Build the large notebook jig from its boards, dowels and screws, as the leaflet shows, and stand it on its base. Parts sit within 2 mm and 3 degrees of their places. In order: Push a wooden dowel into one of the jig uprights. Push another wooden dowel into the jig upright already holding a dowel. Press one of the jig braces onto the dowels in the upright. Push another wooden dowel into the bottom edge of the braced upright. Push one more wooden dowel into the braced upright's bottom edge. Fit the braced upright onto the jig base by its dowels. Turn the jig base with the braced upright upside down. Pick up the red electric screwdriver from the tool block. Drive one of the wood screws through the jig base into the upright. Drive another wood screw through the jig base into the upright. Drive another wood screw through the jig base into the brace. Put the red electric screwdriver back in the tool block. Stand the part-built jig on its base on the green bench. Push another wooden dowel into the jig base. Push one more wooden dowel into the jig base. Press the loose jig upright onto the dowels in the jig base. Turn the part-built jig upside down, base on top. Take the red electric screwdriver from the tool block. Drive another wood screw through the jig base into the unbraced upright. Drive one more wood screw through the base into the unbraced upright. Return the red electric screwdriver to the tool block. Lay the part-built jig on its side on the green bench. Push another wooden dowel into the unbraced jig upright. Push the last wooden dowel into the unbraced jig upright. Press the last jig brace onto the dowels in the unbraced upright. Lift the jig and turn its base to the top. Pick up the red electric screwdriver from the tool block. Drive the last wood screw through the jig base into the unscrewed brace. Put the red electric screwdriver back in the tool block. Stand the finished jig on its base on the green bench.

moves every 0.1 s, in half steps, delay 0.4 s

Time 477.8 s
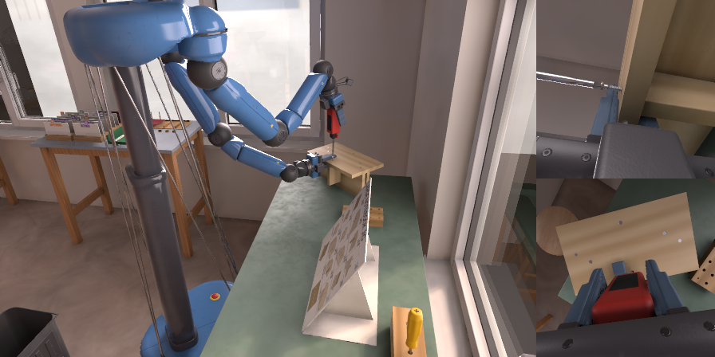C527 R562636633530594516547501412046e496621575 L560678639586499551501600500019e442637621

hold
R502526501
hold
hold
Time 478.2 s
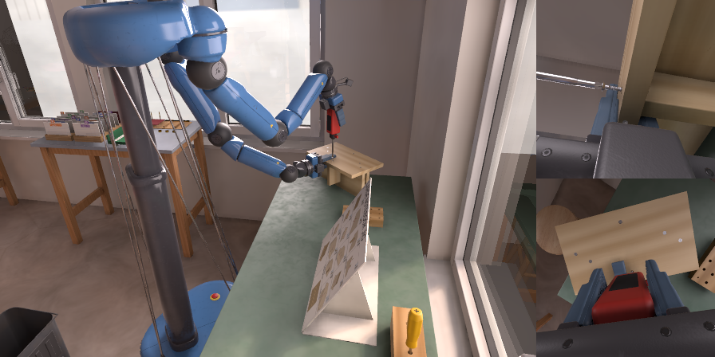C527 R562636632529594516547500412046e496621575 L560678639586499551501600501019e442637621

hold
R502526501
hold
hold
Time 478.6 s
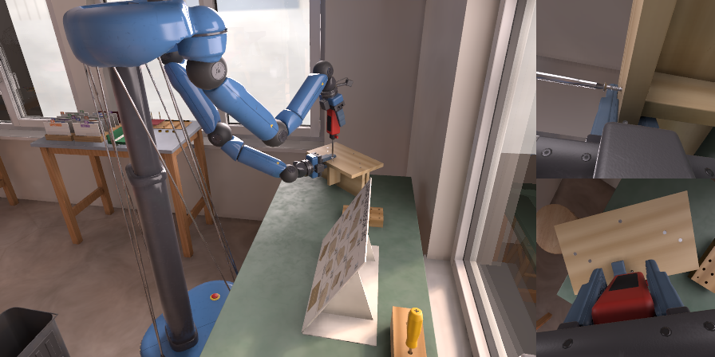C527 R562636632529594516547500412046e496621575 L560678639586499551501600501019e442637621

hold
R500526500
hold
hold
